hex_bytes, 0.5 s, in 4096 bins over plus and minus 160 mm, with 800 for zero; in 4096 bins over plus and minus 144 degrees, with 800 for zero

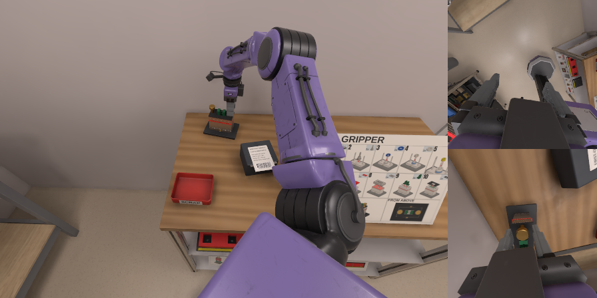R 30 537 680, 0 100 0, -15 0 -99, 42. L -544 160 -180, 0 100 0, 64 0 77, 94. Base. Head -50 49. Camera 669, 0 76 65, 100 0 0

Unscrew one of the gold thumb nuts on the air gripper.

8017FC8018008016F5D4D800800800800800800000800800800800800
